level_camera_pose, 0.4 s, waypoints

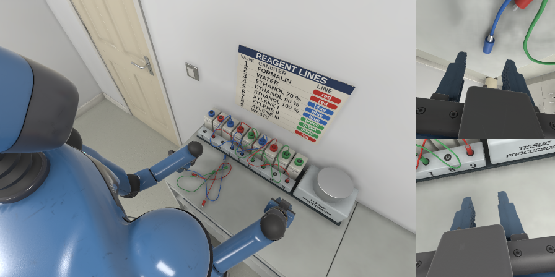R 247 859 264, 42 74 52, 78 0 -62, 34. L -213 1015 532, -46 88 9, -20 0 -98, 51. Base. Camera 1065, -5 82 57, 100 6 0
R562715316542574552578500438034 L447754383454588509480500402051 B500500500

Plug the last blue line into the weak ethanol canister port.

L447763383454588509481500402034
